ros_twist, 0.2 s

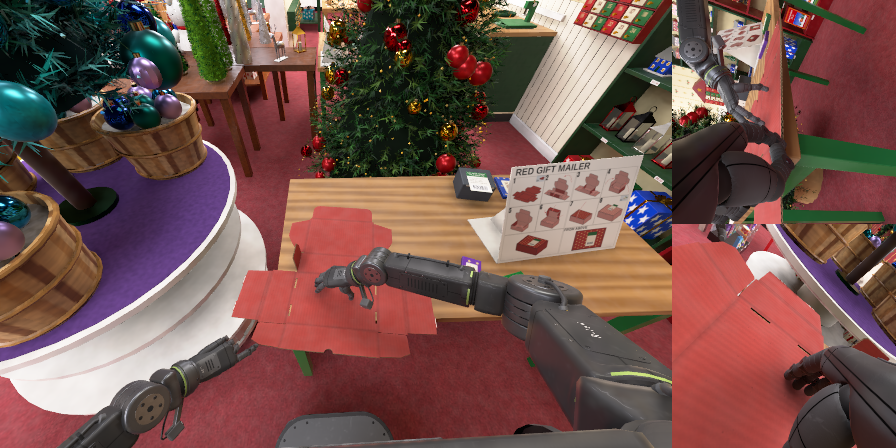R 454 -14 13, 2 3 -100, 30 95 4, 81, tips 13 -9 102, 18 89 104, 4 89 106, -10 90 102, -24 87 86. L 310 238 27, 53 5 -85, -34 93 -15, 0, tips 27 -66 79, 25 -92 102, 4 -34 54, -9 -32 49, -19 -32 46. Base. Head -3 49. Camera 128 -3 687, 66 -3 -75, -5 -100 0

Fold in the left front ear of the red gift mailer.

right_twist: {linear: {x: 0.000, y: 0.000, z: 0.000}, angular: {x: 0.00, y: 0.00, z: 0.00}}
right_gripper: {position: 0.071}
right_thumb: {thumb_x: 0.000, thumb_y: 0.000, thumb_z: 0.000}
right_index: {index_x: 0.000, index_y: 0.000, index_z: 0.000}
right_middle: {middle_x: 0.000, middle_y: 0.000, middle_z: 0.000}
right_ring: {ring_x: 0.000, ring_y: 0.000, ring_z: 0.000}
right_little: {little_x: 0.000, little_y: 0.000, little_z: 0.000}
left_twist: {linear: {x: -0.064, y: -0.081, z: 0.011}, angular: {x: -0.07, y: 0.05, z: -0.14}}
left_gripper: {position: 0.000}
left_thumb: {thumb_x: 0.000, thumb_y: 0.000, thumb_z: 0.000}
left_index: {index_x: 0.000, index_y: 0.000, index_z: 0.000}
left_middle: {middle_x: 0.000, middle_y: 0.000, middle_z: 0.000}
left_ring: {ring_x: 0.000, ring_y: 0.000, ring_z: 0.000}
left_little: {little_x: 0.000, little_y: 0.000, little_z: 0.000}
cmd_vel: {linear: {x: 0.000, y: 0.000}, angular: {z: 0.00}}
head: {pan: 0.00, tilt: 0.00}
